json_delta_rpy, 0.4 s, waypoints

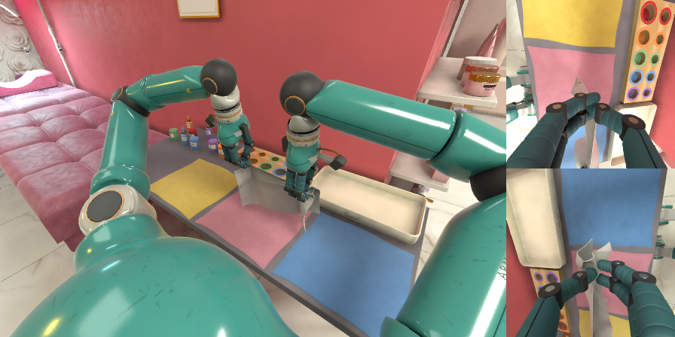R 421 2 165, 25 0 -97, -97 0 -25, 0, tips 0 0 142, 12 17 145, -12 15 145. L 413 180 171, 25 -1 -97, 97 -1 25, 0, tips 0 1 141, 12 5 143, -12 5 143. Base. Camera 15 -168 503, 65 52 -55, 61 -79 -2

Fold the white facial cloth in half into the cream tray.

{"right": {"position": {"x": -0.1, "y": 0.2, "z": 0.0}, "rotation": {"roll": 0.1, "pitch": 0.8, "yaw": 0.0}, "thumb": {"thumb_x": 0.0, "thumb_y": 20.0, "thumb_z": -13.3}, "index": {"index_x": 0.0, "index_y": -18.9, "index_z": -7.7}, "middle": {"middle_x": 0.0, "middle_y": -17.7, "middle_z": -7.5}}, "left": {"position": {"x": -0.1, "y": 0.7, "z": -0.3}, "rotation": {"roll": 0.0, "pitch": 0.0, "yaw": 0.1}, "thumb": {"thumb_x": 0.0, "thumb_y": -16.2, "thumb_z": -11.2}, "index": {"index_x": 0.0, "index_y": 14.2, "index_z": -8.8}, "middle": {"middle_x": 0.0, "middle_y": 14.2, "middle_z": -8.7}}, "base": {"forward": 0.0, "left": -11.0, "turn_left": 0.0}}
